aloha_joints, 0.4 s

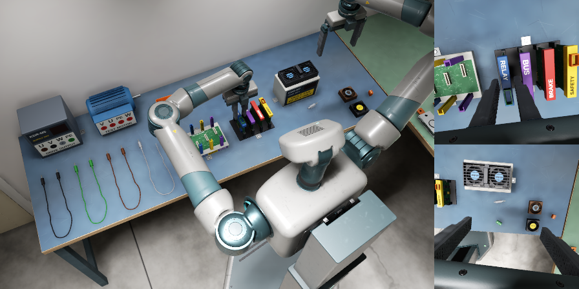R joints -5 120 19 108 -58 92 -140, 441 -495 356, 0 0 -100, -26 -97 0, 128. L joints 96 1 -96 90 96 -84 78, 539 -124 115, 0 0 -100, -20 -98 0, 28. Torso joints 653. Base. Camera -219 449 1478, 44 -26 -86, -56 -83 -3
[1.673, 0.015, -1.678, 1.579, 1.672, -1.461, 1.357, 0.22, -0.084, 2.092, 0.327, 1.877, -1.014, 1.606, -2.452, 1.00, 0.653, 0.000, 0.000, 0.000]

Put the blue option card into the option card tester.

[1.642, 0.016, -1.696, 1.579, 1.643, -1.443, 1.356, 0.22, -0.084, 2.092, 0.327, 1.877, -1.014, 1.607, -2.452, 1.00, 0.653, 0.000, 0.000, 0.000]
